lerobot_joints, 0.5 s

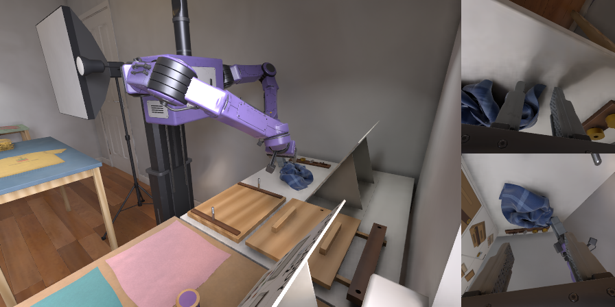R joints 91 29 61 93 -19 -35 -73, 466 48 943, -12 77 -62, -99 -16 0, 70. L joints 111 67 17 124 -134 -46 101, 367 331 807, 29 3 -96, -8 100 0, 36. Torso joints 831. Base. Camera 721 -742 1239, -50 80 -32, 85 52 -3
{"right_j1.pos": 90.9, "right_j2.pos": 28.7, "right_j3.pos": 60.5, "right_j4.pos": 92.9, "right_j5.pos": -19.1, "right_j6.pos": -35.1, "right_j7.pos": -73.5, "right_grip.pos": 74, "left_j1.pos": 110.6, "left_j2.pos": 67.4, "left_j3.pos": 17.2, "left_j4.pos": 124.4, "left_j5.pos": -133.6, "left_j6.pos": -46.3, "left_j7.pos": 101.2, "left_grip.pos": 38, "t1.pos": 831.1, "forward.pos": 0.0, "left.pos": 0.0, "turn_left.pos": 0.0}

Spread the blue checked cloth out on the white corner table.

{"right_j1.pos": 90.9, "right_j2.pos": 28.7, "right_j3.pos": 60.6, "right_j4.pos": 92.9, "right_j5.pos": -19.1, "right_j6.pos": -35.1, "right_j7.pos": -73.5, "right_grip.pos": 74, "left_j1.pos": 108.2, "left_j2.pos": 66.3, "left_j3.pos": 18.6, "left_j4.pos": 123.0, "left_j5.pos": -134.8, "left_j6.pos": -45.3, "left_j7.pos": 102.4, "left_grip.pos": 38, "t1.pos": 831.0, "forward.pos": -0.1, "left.pos": 0.0, "turn_left.pos": 0.0}
